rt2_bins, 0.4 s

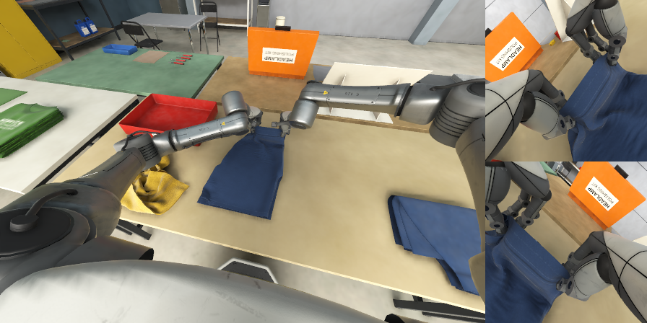R 725 -38 76, 12 0 -99, 97 20 12, 1, tips 17 41 134, 25 57 136, 9 58 138, -11 51 132. L 722 95 75, 12 0 -99, -90 43 -10, 0, tips 17 -43 133, 26 -59 137, 7 -59 135, -11 -52 132. Base. Head 13 52. Camera 130 17 586, 60 14 -79, 22 -98 0

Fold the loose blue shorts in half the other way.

0 124 128 132 128 122 128 255 128 128 128 128 128 128 128 128 128 128 128 128 124 128 133 128 122 128 255 128 128 128 128 128 128 128 128 128 128 128 128 128 128 128 128 128
